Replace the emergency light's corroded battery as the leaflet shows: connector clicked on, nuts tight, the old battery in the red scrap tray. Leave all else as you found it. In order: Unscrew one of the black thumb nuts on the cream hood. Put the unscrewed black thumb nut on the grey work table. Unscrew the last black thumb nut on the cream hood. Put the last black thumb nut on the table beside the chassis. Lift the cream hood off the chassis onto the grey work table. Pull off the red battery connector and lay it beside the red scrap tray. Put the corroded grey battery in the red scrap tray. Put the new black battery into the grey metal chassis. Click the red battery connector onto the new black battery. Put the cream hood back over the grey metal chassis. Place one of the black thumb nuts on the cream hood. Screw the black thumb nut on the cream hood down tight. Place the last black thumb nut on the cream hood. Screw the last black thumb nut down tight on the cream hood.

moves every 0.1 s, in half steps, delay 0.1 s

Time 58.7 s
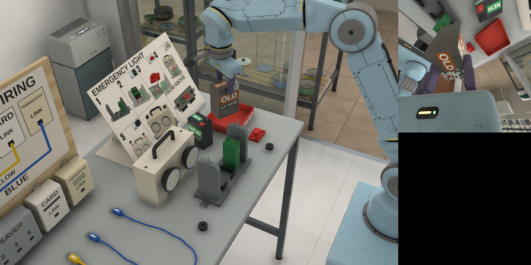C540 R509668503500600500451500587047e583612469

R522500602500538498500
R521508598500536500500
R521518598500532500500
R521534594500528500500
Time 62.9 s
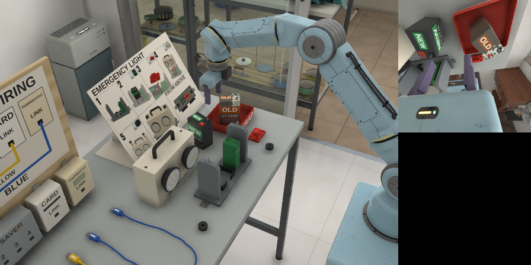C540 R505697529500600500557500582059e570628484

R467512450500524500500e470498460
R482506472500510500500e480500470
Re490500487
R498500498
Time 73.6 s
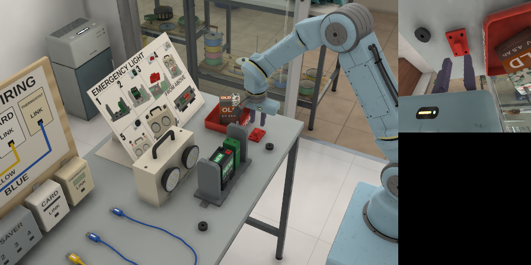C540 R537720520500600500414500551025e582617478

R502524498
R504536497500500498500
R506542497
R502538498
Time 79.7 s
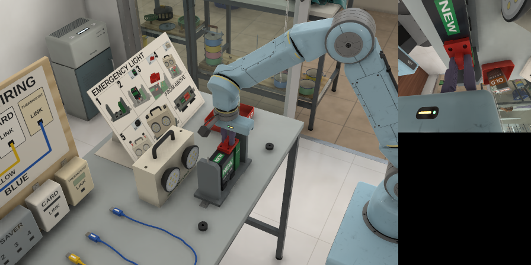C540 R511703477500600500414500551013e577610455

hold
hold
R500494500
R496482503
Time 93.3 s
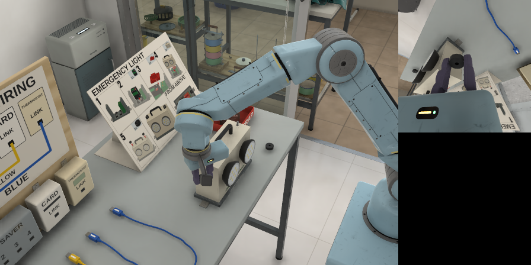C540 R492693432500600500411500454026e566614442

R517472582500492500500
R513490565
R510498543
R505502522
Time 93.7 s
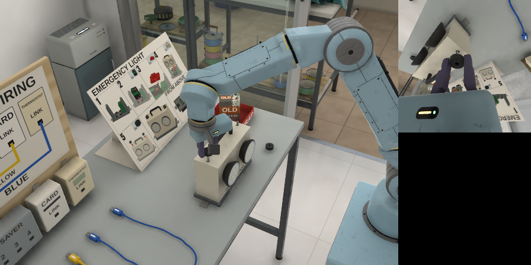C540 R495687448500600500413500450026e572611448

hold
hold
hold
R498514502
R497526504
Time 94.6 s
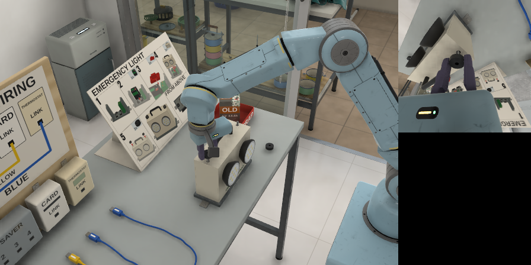C540 R495693450500600500413500450026e570613450

R500508500
hold
hold
R500504500
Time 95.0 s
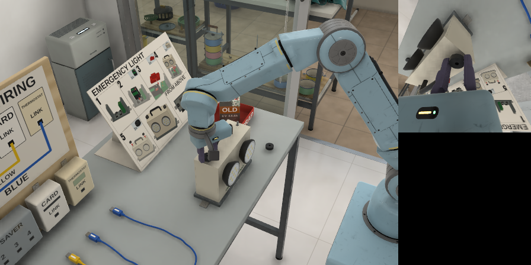C540 R495695450500600500413500450026e570613451

R500508502500504500500
R499506504500526500500
R497506506500552500500
R497506508500568500500
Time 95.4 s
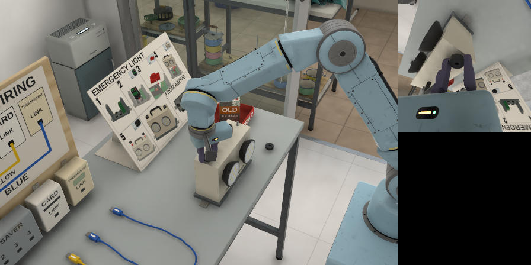C540 R494695451500600500407500462026e569613450

R497506510500572500500
R499504510500574498500
R499504510500572498500
R501504510500570500500
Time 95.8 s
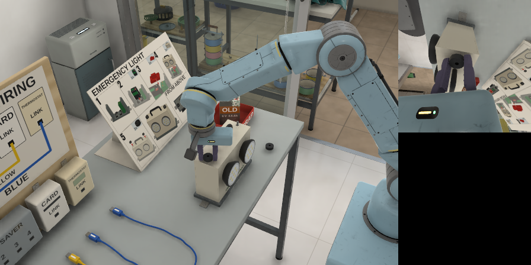C540 R495695453500600500401500515026e569613447

R501504508500564500510
R501504506500540500500
hold
R500500502500504500500
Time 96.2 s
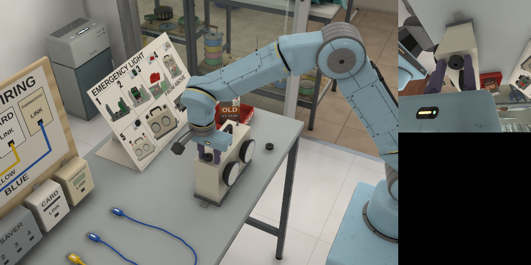C540 R495696454500600500413500550036e569613444

hold
R498498500
R496498501
hold
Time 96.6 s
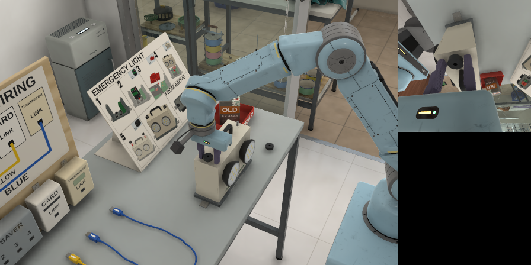C540 R495696454500600500414500551036e569613444

R498500502
hold
R500500500
R502500500
R510498503
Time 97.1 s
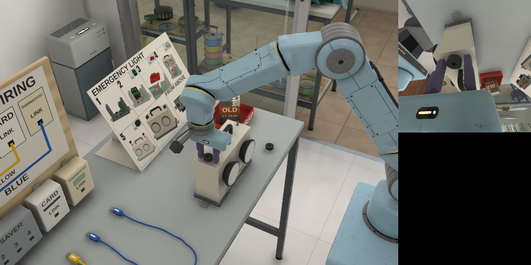C540 R494696454500600500414500550036e568613445

R517498508
R519498510
R521498507
R524498501
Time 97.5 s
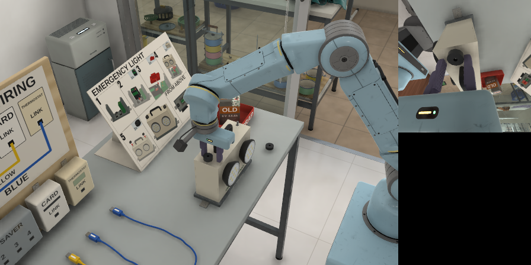C540 R497695456500600500414500550036e570612445

R523498491
R520500485
R518500482e516490500
R512500480
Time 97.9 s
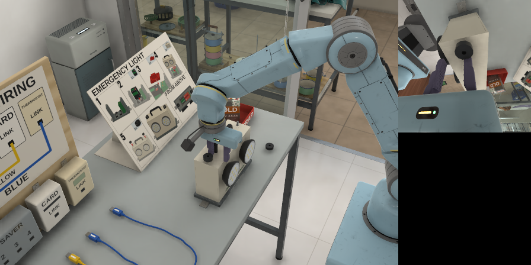C540 R502695455500600500414500551036e574609444

R505500475
R496500472
R488500473
R485500478
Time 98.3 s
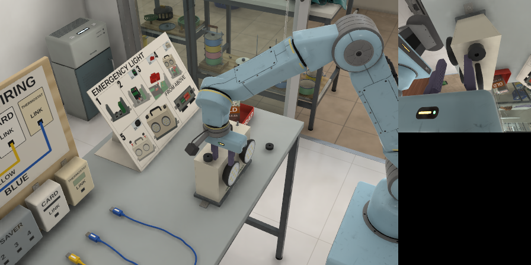C540 R504695451501600500414500551036e576608443

R481500480
R478500487
R475500491
R472500502
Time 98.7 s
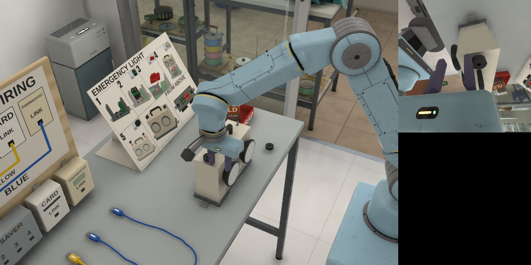C540 R501695446501600500414501551036e573609442

R475500511
R478500515
R480500519
R487500524
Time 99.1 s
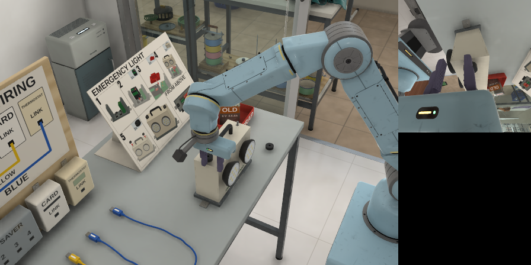C540 R496695447500600500414500550036e570612442

R495500527
R504500530
R514500526
R515500522
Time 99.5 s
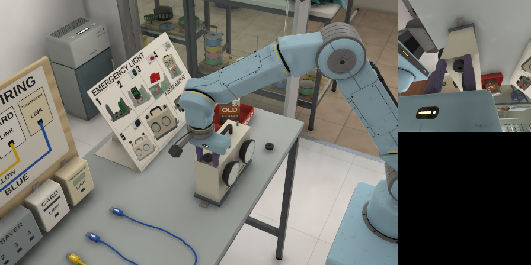C540 R494695451500600500414500550036e568613444

R517500520
R520500515
R521500509
R524500501
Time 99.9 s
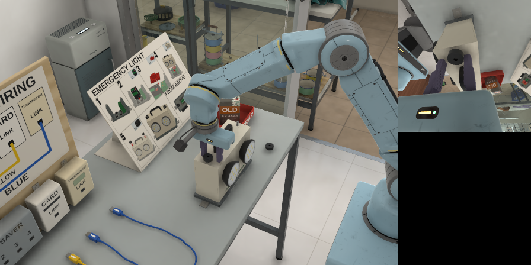C540 R497695456500600500414500550036e571612446

R523500493
R520500485
R518500483
R512500480
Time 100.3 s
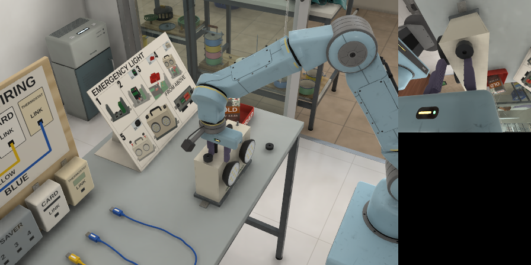C540 R502696455500600500414500550036e574609445

R507500475
R496500472
R488500473
R483500476
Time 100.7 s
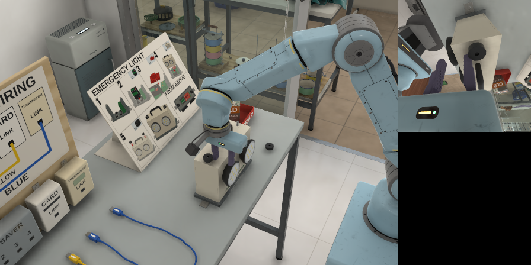C540 R504696451501600500414500551036e576608443

R481502480
R478502487
R475500493
R472500502
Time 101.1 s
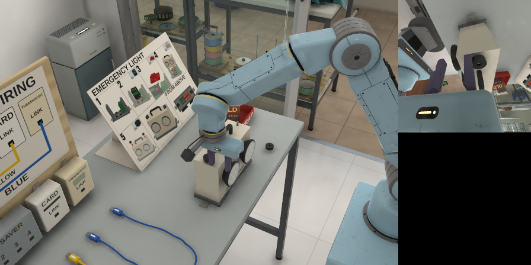C540 R501696446501600500414501550036e573609441

R475500509
R478500515
R480500519
R487500524
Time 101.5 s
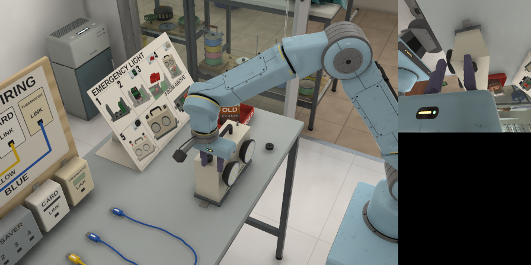C540 R496696447500600500414501550036e570612442

R495500527
R504500530
R512500531
R517500524
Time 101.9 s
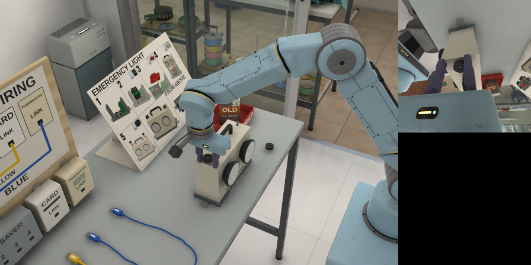C540 R494696451500600500414500550036e568613444

R519500520
R520500515
R524500511
R526500501
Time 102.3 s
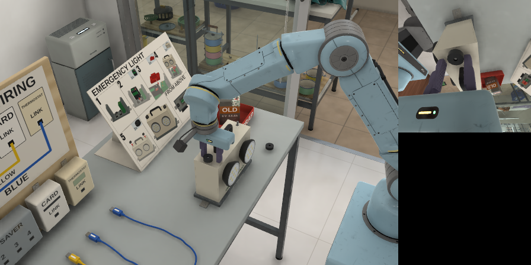C540 R497696456500600500414500551036e571612445

R523500493
R520500487
R518500483
R512500480
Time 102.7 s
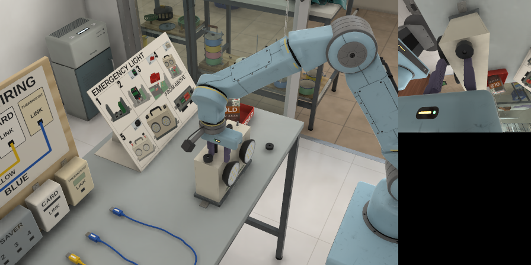C540 R502696455500600500414500550036e574609444

R507500477
R497500474
R488500473
R485500478
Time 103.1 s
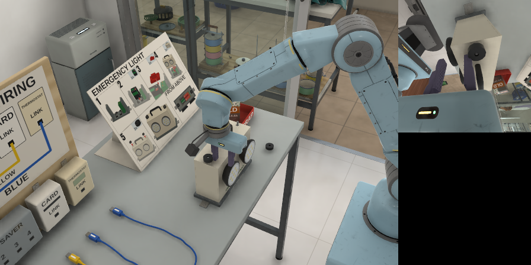C540 R504696451500600500414500551036e575608443

R482500482
R478500487
R477500493
R474500501
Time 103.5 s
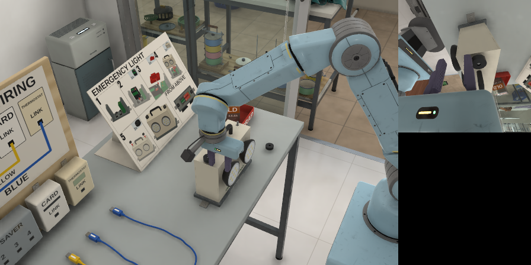C540 R501696446501600500414501550036e573610441

R473500510
R476500515e484512514
R480500519
R487500526
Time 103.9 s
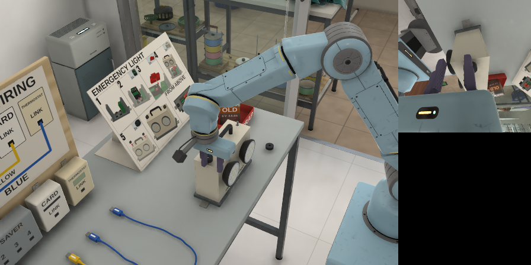C540 R496696446501600500414501550036e570612442

R495500527
R504500530
R512500529
R512500527
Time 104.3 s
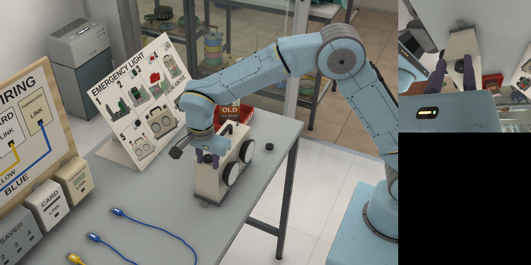C540 R494696450500600499413500550036e568613444

R509502521
hold
hold
hold
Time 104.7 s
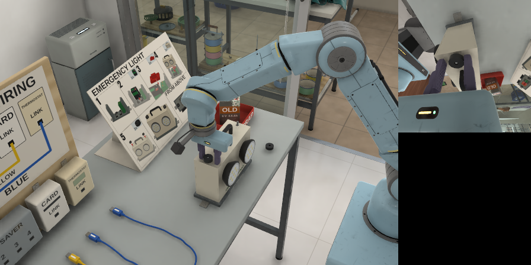C540 R495696454500600500414500550036e569613445

hold
R498498500500510500497
R500498500500522500493
R504500499500526500500
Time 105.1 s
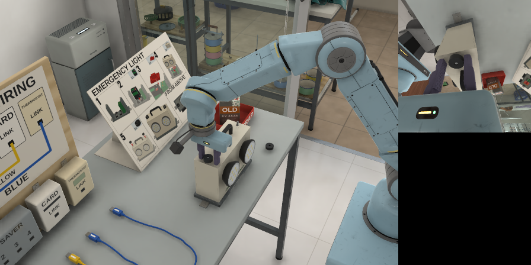C540 R495696454500600500417500555033e569613445

R506500499500524500486
R504500501500516500500
R504500499
hold
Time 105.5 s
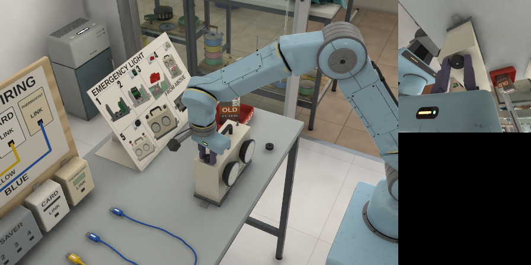C540 R495696454500600500425500566026e569612444

R504500499500504500500
R504500501500518500500
R504500501500532500500
R504500501500540498500
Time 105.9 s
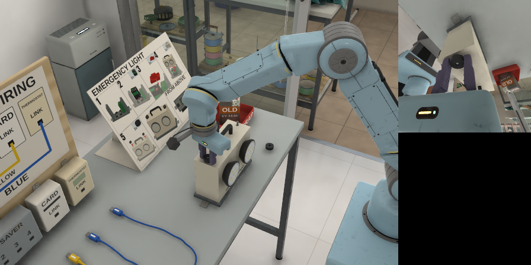C540 R496696454500600500431500573025e569612443

R504500501500540498500
R506500503500542500500
R506500501500540500500
R504500501500526500500
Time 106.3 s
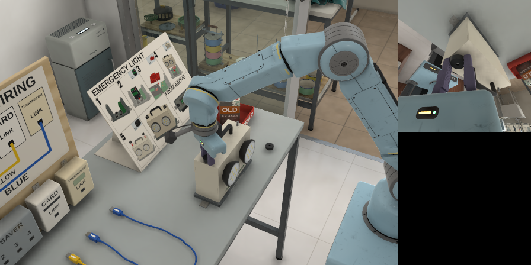C540 R496696454500600500456500590024e569612441

hold
hold
R502500500500502500510
hold
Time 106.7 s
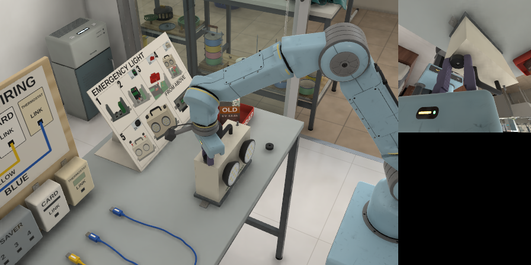C540 R496696454500600500462500592024e569612441

hold
hold
R500498500
R498486502
R497468504
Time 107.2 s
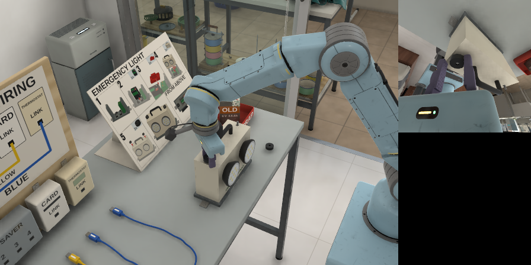C540 R497696455500600500463500593034e570612440

R499438504500494500500
R503414506500488500500
R516404514500482500500
R530418530500474498500
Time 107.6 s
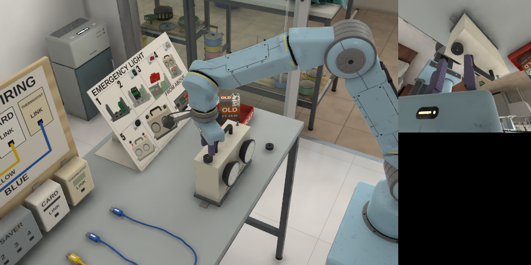C540 R497683455500600500459500591034e573609440

R551460550500466500500
R565504566500458500500
R572530573500446500500
R572538571500438500500
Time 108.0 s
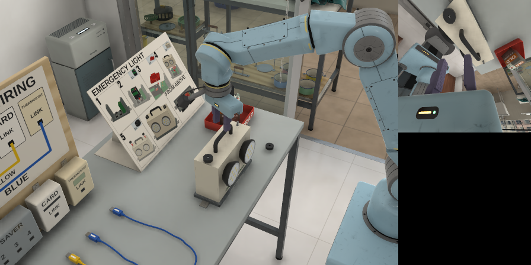C540 R507674465500600500437500578034e583605444

R574540571502432500500
R570540569502428500500
R569544567502428500500
R569548567502430500500
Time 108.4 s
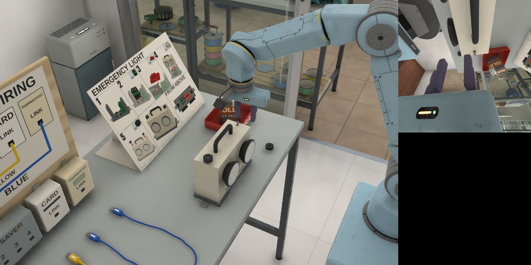C540 R523683481500600500407500538034e591602449

R565558564500436500500
R558568559500444500500
R549580548502454500500
R539588537502462500500e488518548
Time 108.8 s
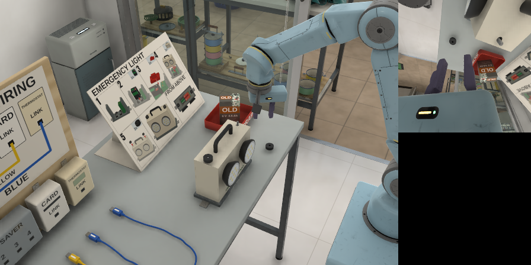C540 R537695494499600500400499490034e594602455

R528596527500472498500
R519596520500480500500
R509574509502488500500
R504548503502494500500
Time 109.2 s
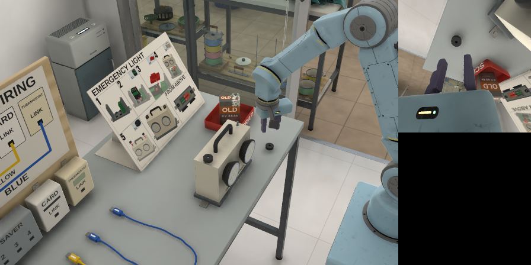C540 R543713500500600499405500469034e590608466

R502522500
hold
hold
hold
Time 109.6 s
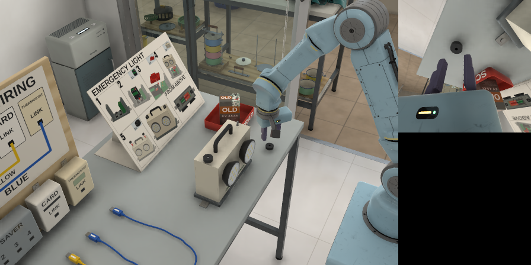C540 R544722501500600500406500465034e587610469

R500512500
R502526500
R502540502
R502544502
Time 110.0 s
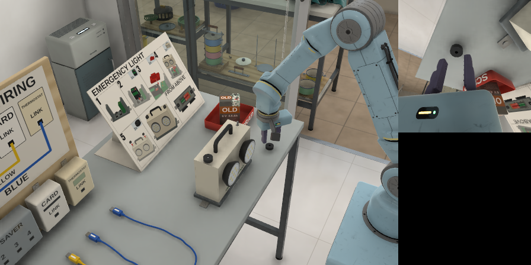C540 R544726501500600500406500465034e586611470

R502540502
R502528500
R504514501
R506504501
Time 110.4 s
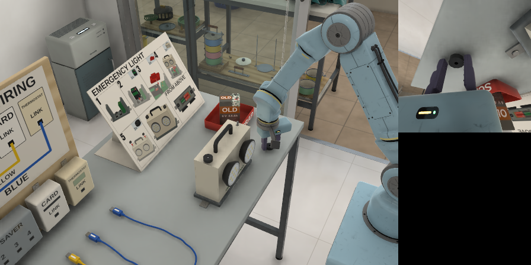C540 R545733501500600500406500465034e582615474

hold
hold
R500500502500500500479
hold
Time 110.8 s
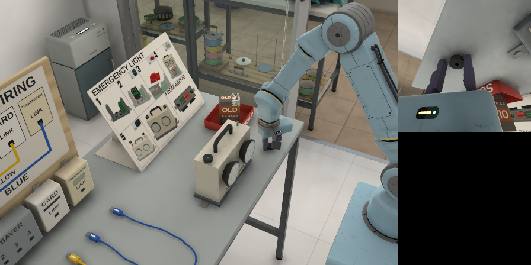C540 R545733501500600500406500465034e582615474

R500500500
hold
hold
hold
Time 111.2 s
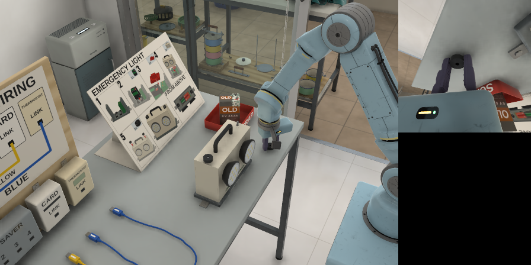C540 R545733501500600500406500465025e582615474

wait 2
R500484500
R498464500
R498434500500498500500
R498412498500496500500
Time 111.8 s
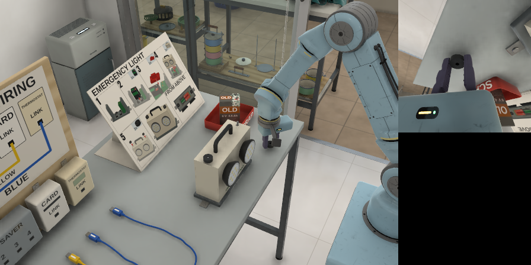C540 R545730502500600500406500465025e584613473

R493398495500494500500
R485398492500490498500
R472400486500488498500
R459408479498488500500
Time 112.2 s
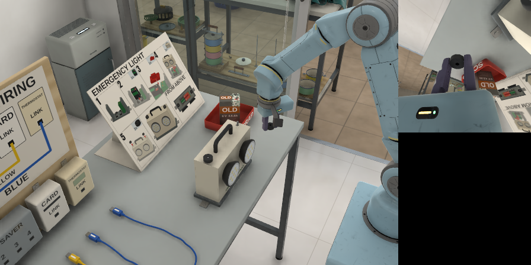C540 R544709501500600501408500461025e593605463

R442420471498488500500
R429436465500488500500
R420454458500490500500
R420472458
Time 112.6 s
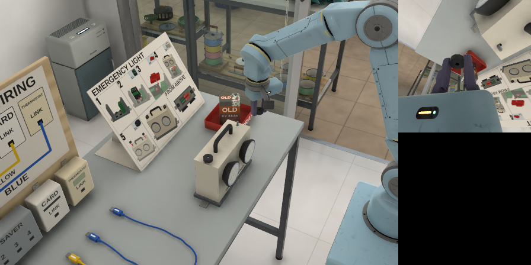C540 R532691495500600500412500453025e594603457

R435488468500496500500
R457496479
R480498488
R491500495
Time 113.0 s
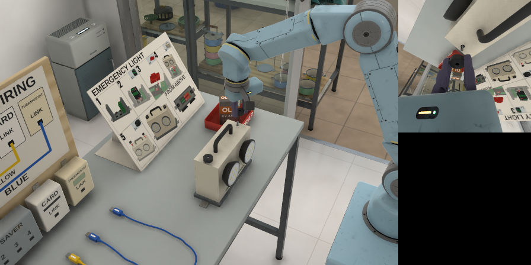C540 R518687488500600501413501450025e587606457

hold
hold
R502514502
R503526504
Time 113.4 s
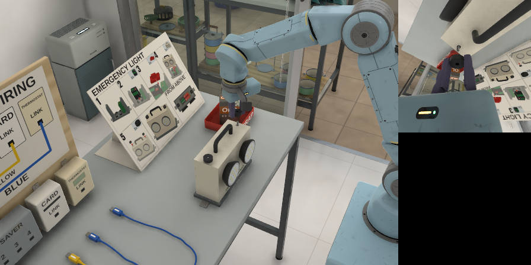C540 R517687487500600501413500450025e586606457

R501530504
R500526502e496506515
R500520500e498504512
R502516500
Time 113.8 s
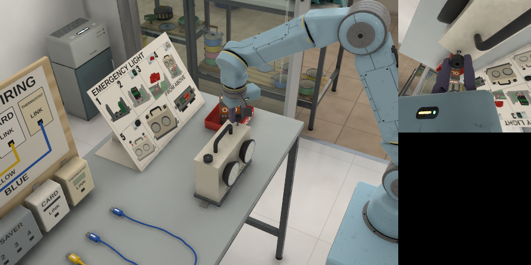C540 R517693488500600501413500450025e585607459

hold
hold
hold
hold
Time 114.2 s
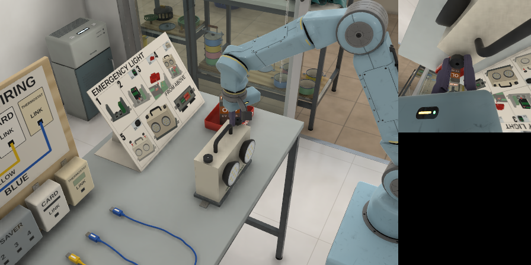C540 R518695488500600500413500450025e584608460

R500504502
R500508502500506500500
R499506504498528500500
R497504508498552500500
